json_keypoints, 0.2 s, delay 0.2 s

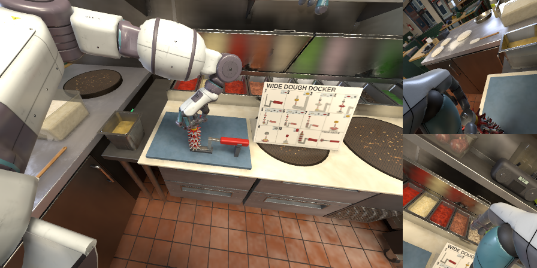R 682 -125 1461, 0 0 -100, 100 0 0, 119, tips 21 -14 152, 30 130 154, 6 130 155. L 557 156 1082, -1 -1 -100, 72 -70 0, 15, tips 25 -33 134, 26 -80 136, 9 -56 79. Base. Head 14 48. Camera 155 20 1502, 65 17 -74, 25 -97 0
{"right": {"points": [682.4, -125.2, 1580.9, 612.5, -125.0, 1461.2, 751.5, -125.0, 1460.7], "thumb": [21.3, -13.6, 151.9], "index": [30.0, 129.6, 153.6], "middle": [5.7, 130.3, 154.5]}, "left": {"points": [558.3, 156.7, 1201.7, 569.4, 143.4, 1081.6, 544.4, 167.8, 1081.7], "thumb": [25.1, -32.9, 133.6], "index": [26.3, -80.4, 136.1], "middle": [8.8, -56.1, 78.7]}, "base": [0.0, 0.0, 0.000], "head": [0.253, 0.833]}

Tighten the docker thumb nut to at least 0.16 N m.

{"right": {"points": [682.6, -125.2, 1580.9, 612.6, -125.0, 1461.2, 751.6, -124.9, 1460.7]}, "left": {"points": [559.8, 154.8, 1201.6, 579.5, 150.9, 1081.5, 538.6, 157.0, 1081.7], "thumb": [25.1, -28.2, 133.6], "index": [25.3, -84.4, 135.1], "middle": [8.8, -56.1, 79.7]}, "base": [0.1, -0.1, 0.000], "head": [0.252, 0.830]}
